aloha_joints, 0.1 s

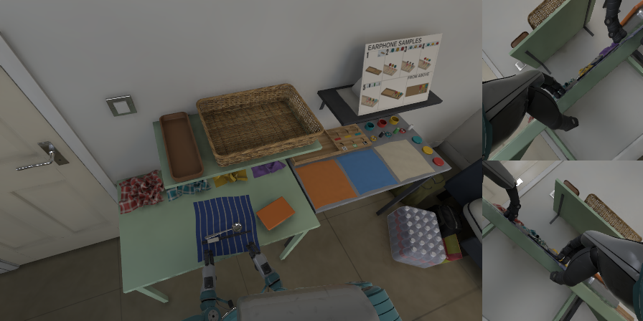R joints 12 31 -73 97 -88 -62 113, 394 -83 0, 78 14 -62, 61 11 79, 29, tips 15 25 125, 21 69 126, 5 69 125. L joints 32 34 -97 97 -69 -75 116, 412 97 -17, 72 -12 -69, -68 12 -73, 59, tips 15 -11 125, 21 -86 125, 4 -86 125. Torso joints 278. Base. Camera 156 110 1095, 53 -23 -81, -32 -95 6
[0.554, 0.587, -1.686, 1.697, -1.202, -1.301, 2.026, 0.62, 0.015, -0.011, 0.125, 0.021, -0.086, 0.125, 0.004, -0.086, 0.125, 0.203, 0.535, -1.281, 1.699, -1.539, -1.089, 1.976, 0.31, 0.015, 0.025, 0.125, 0.021, 0.069, 0.126, 0.005, 0.069, 0.125, 0.278, 0.000, 0.000, 0.000]

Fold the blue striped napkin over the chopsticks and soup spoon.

[0.547, 0.583, -1.688, 1.692, -1.213, -1.308, 2.030, 0.52, 0.016, -0.016, 0.124, 0.021, -0.080, 0.125, 0.004, -0.082, 0.125, 0.206, 0.530, -1.280, 1.684, -1.543, -1.088, 1.987, 0.31, 0.015, 0.024, 0.125, 0.021, 0.069, 0.125, 0.004, 0.069, 0.125, 0.278, 0.000, 0.000, 0.000]
